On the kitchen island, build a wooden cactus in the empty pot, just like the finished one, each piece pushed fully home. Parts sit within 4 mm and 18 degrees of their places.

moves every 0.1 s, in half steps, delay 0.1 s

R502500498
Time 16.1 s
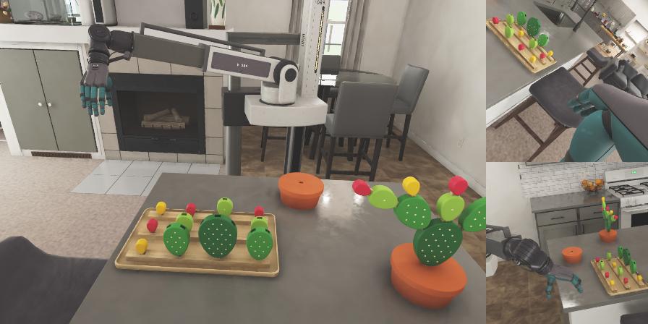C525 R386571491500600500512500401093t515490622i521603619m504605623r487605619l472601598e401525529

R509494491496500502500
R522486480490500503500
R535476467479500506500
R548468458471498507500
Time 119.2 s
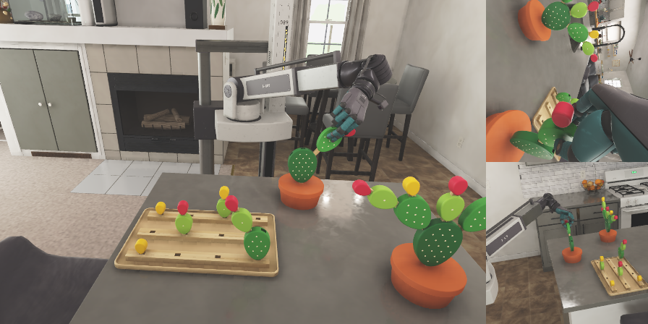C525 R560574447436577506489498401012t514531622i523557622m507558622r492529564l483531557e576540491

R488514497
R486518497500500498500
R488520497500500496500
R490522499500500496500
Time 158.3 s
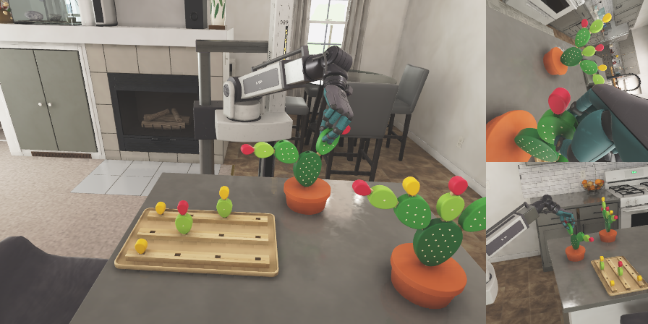C525 R555575446455588483537501407012t516534621i524561623m503560622r493529564l483531557e552537499

hold
hold
hold
hold
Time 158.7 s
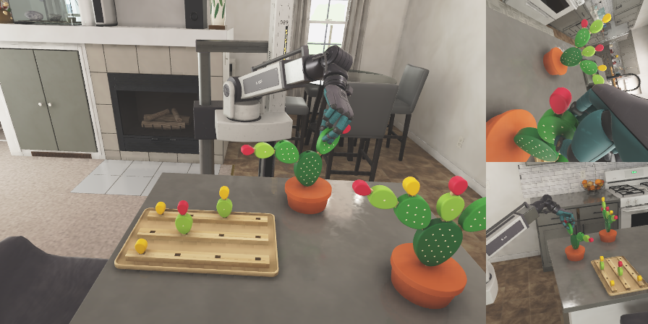C525 R555574446455588483537501407012t516534621i524561623m503560622r493529564l483531557e552536499

hold
hold
hold
hold
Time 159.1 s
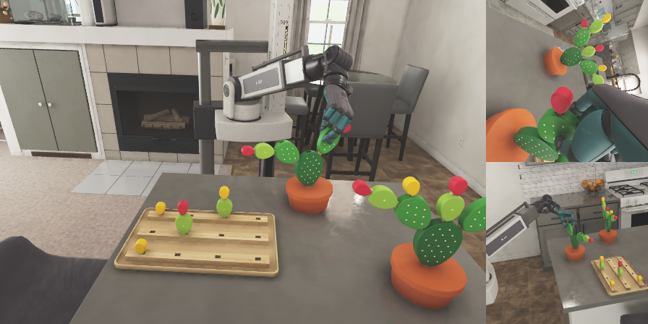C525 R555574446455588483537501407012t516534621i524561623m503560622r493529564l483531557e552536499

hold
hold
hold
hold
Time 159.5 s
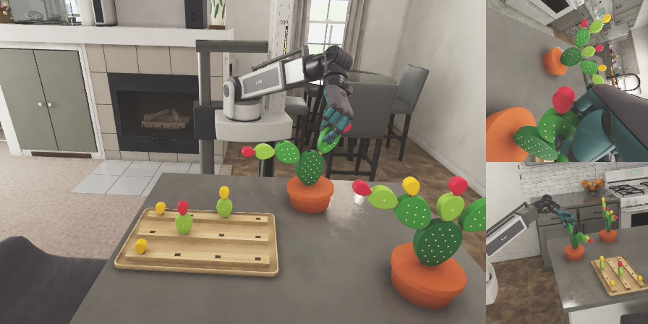C525 R555574446455588483537501407012t516534621i524561623m503560622r493529564l483531557e552536499

hold
hold
hold
hold
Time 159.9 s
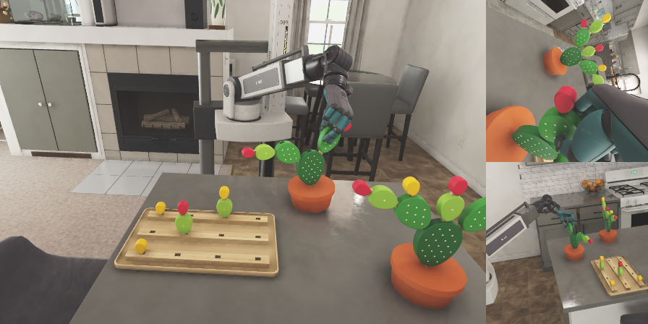C525 R555574446455588483537501407012t516534621i524561623m503560622r493529564l483531557e552536499

hold
hold
hold
hold
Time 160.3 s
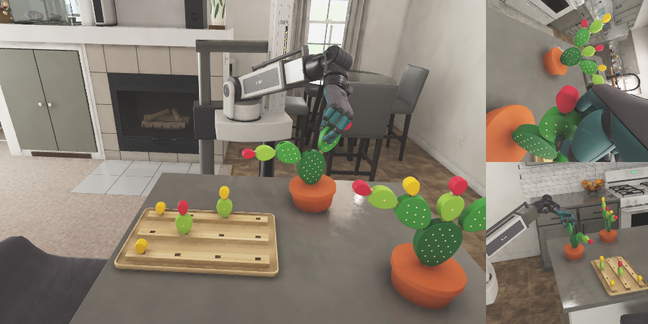C525 R555574446455588483537501407012t516534621i524561623m503560622r493529564l483531557e552536499

hold
hold
hold
hold
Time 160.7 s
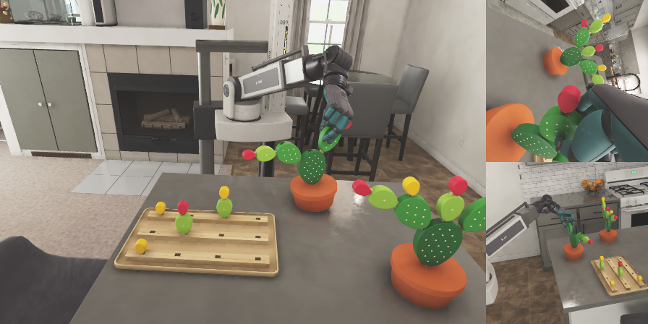C525 R555574446455588483537501407012t516534621i524561623m503560622r493529564l483531557e552536499

hold
hold
hold
hold
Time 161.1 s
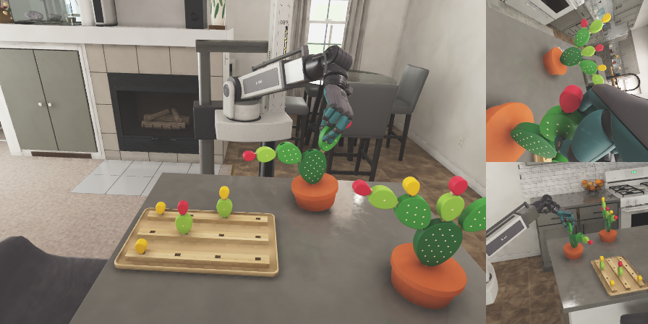C525 R555574446455588483537501407012t516534621i524561623m503560622r493529564l483531557e552536499

hold
hold
hold
hold
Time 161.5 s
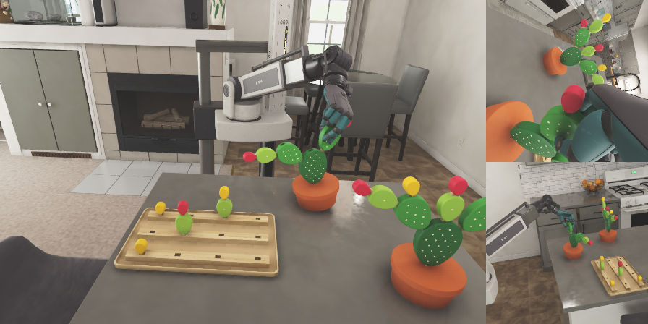C525 R555574446455588483537501407012t516534621i524561623m503560622r493529564l483531557e552536499

hold
hold
hold
hold
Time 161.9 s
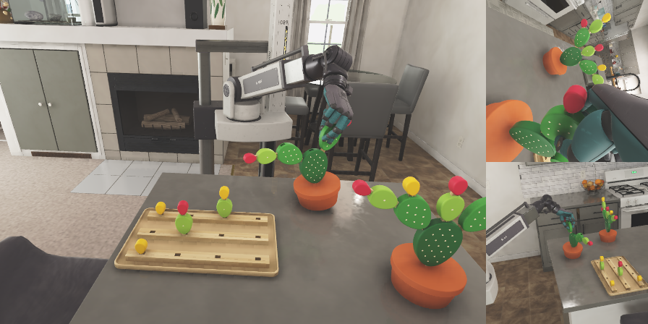C525 R555574446455588483537501407012t516534621i524561623m503560622r493529564l483531557e552536499

hold
hold
hold
R500510498t504530486i497485495m502485493r499500498
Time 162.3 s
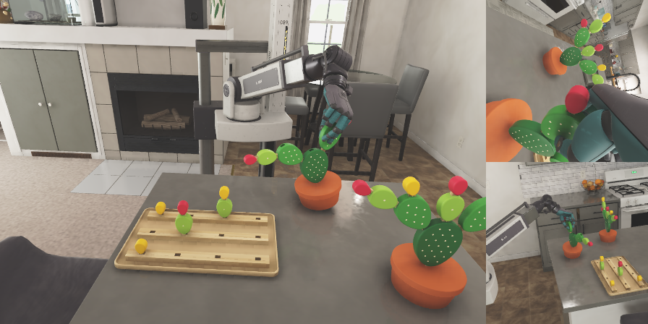C525 R555574446455588483537501407012t515534621i524561623m503560622r493529564l483531557e552536499

R506506501t503526489i498487496m502487494
R504506500t502523491i498489497m501488495
Rt501521492i499490497m500489495
Rt501519493m500490496
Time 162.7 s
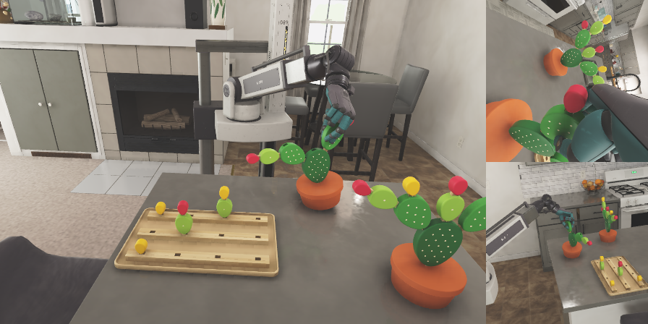C525 R557574446455588483537501407012t516533621i523562623m505560622r492529564l483531556e553536499

R494506497t501518493i499491498l500500501
Rt501517493i499492498m500491496
R496504498t501517494
Rt500516494
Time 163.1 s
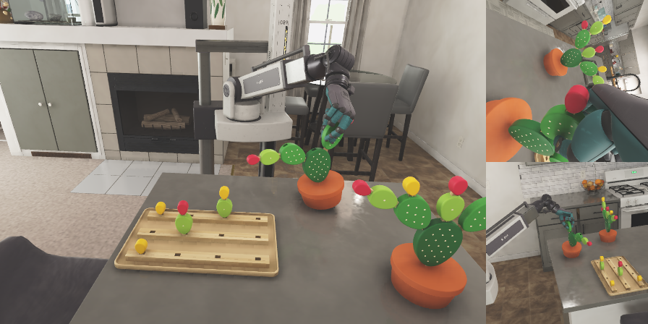C525 R557574446455588483537501407013t516533621i524561623m505560622r492528564l482531556e553536499

R496504498i498493498
hold
Rm500492497
hold
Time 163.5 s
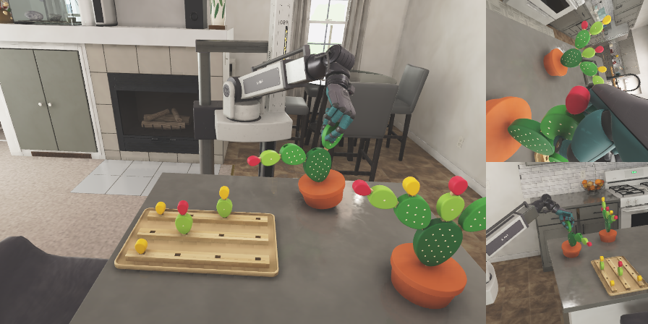C525 R557574446455588483537501407013t516533621i523561623m505560622r492528564l482531556e553536500

hold
hold
hold
hold
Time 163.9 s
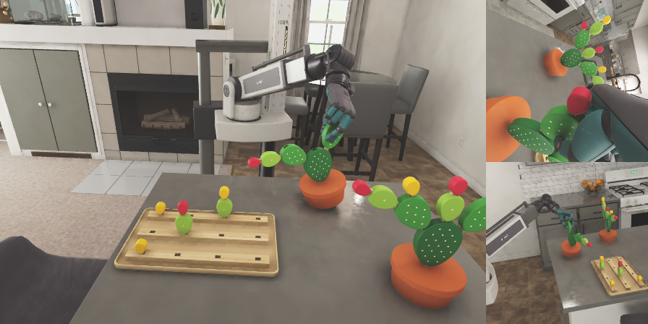C525 R557574446455588483537501407013t516533621i523561623m505560623r492528564l482531556e553536500

hold
hold
Rt501516495i500494499
hold
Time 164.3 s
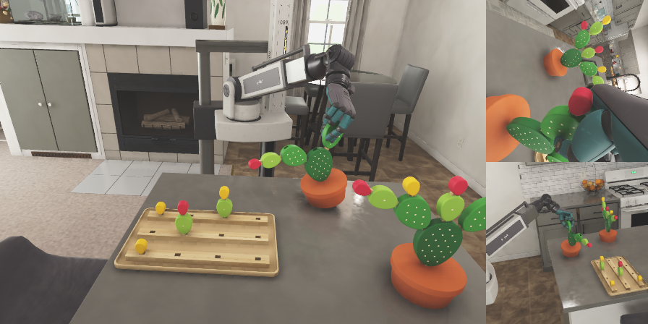C525 R557574446455588483537501407013t516533621i523561623m505560623r492528564l482531556e553536500

hold
hold
hold
hold
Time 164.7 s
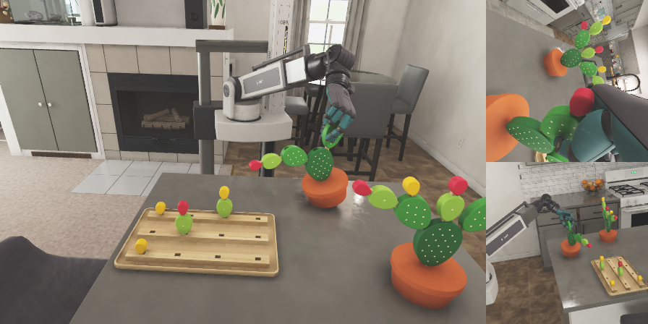C525 R557574446455588483537501407013t516533622i524561623m505560623r492528564l482531556e553536500

hold
hold
hold
hold
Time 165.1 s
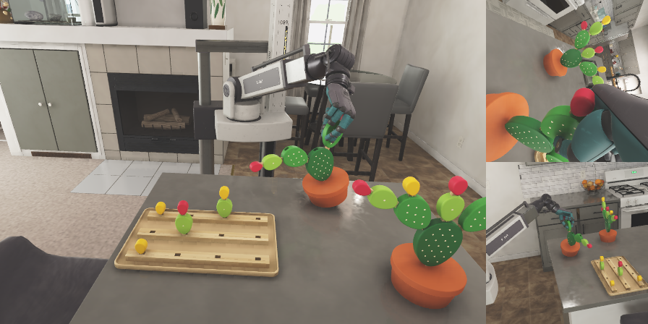C525 R557574446455588483537501407013t516533622i524561623m505560623r492528564l482531556e553536499

hold
hold
hold
hold
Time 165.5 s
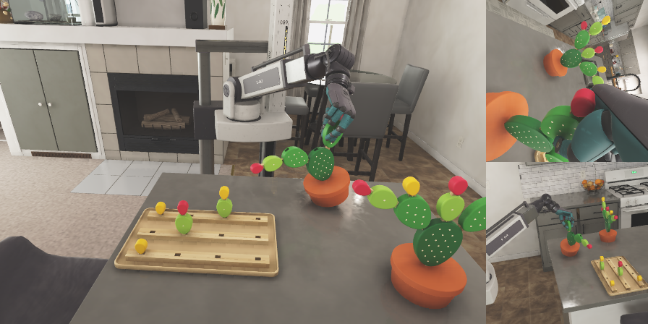C525 R557574446455588483537501407013t516533622i524561623m505560623r492528564l482531556e553536499

Rt502517494i499495499
hold
hold
hold
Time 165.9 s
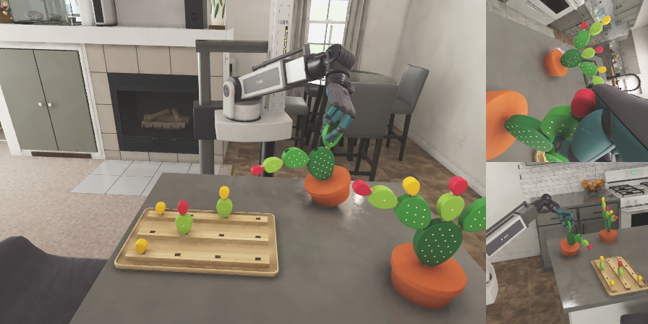C525 R557574446455588483537501407013t516533622i524561623m505560623r492528564l482531556e553536499

hold
hold
hold
hold
